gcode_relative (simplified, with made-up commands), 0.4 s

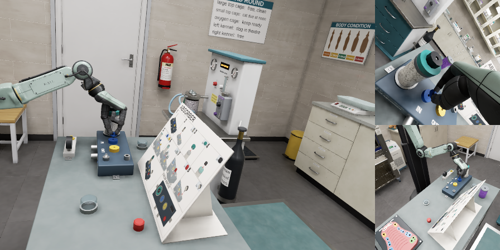R 511 370 98, 15 -20 -97, 78 62 -1, 0, tips 19 43 148, 22 69 150, 9 53 76, -13 51 67. Base. Camera 1038 -528 524, -23 92 -33, 95 29 15

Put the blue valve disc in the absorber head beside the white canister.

G91 G1 X-1.3 Y-1.8 Z-5.1 A1.2 B-0.9 C0.0 S0.0
